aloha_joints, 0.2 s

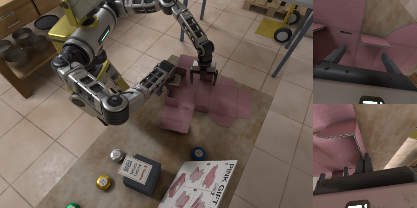R joints 92 31 -101 104 -84 61 -21, 418 -24 57, 0 34 -94, -100 -2 0, 2. L joints 100 10 -123 59 -66 61 -47, 582 70 35, 12 -8 -99, 99 1 12, 106. Torso joints 381. Base. Camera 552 -660 846, -17 54 -82, 96 27 -2
[1.742, 0.173, -2.142, 1.038, -1.147, 1.068, -0.824, 0.96, 1.608, 0.542, -1.756, 1.810, -1.460, 1.073, -0.361, 0.02, 0.381, 0.000, 0.000, 0.000]

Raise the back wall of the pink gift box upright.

[1.779, 0.229, -2.196, 1.119, -1.230, 1.040, -0.772, 0.96, 1.595, 0.539, -1.764, 1.801, -1.469, 1.061, -0.367, 0.00, 0.381, 0.000, 0.000, 0.000]
